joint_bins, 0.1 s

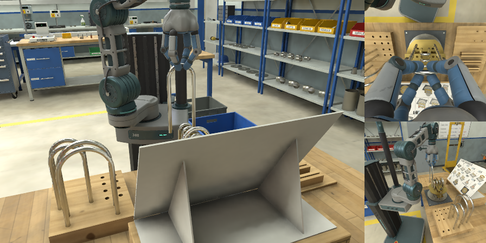R joints 17 -80 -10 86 1 105 -5, 338 176 388, 0 0 -100, 39 92 0, 16, tips 0 -17 156, 17 0 156, 0 18 157, -18 0 157. Torso joints 578. Base. Camera 1240 204 561, -93 -3 -37, -2 100 -2

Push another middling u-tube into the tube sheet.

128 132 132 124 128 128 124 1 128 128 128 128 128 128 128 128 128 128 128 128 128 128 128 128
